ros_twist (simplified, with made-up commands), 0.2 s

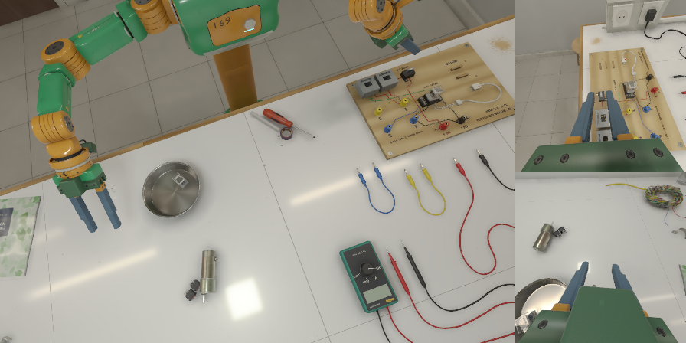R 490 -431 109, 66 -12 -74, -20 -98 -2, 44. L 329 380 136, 2 70 -71, 100 -2 1, 22. Camera 720 -94 724, -35 3 -94, 32 94 -9

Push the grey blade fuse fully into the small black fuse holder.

finished: true
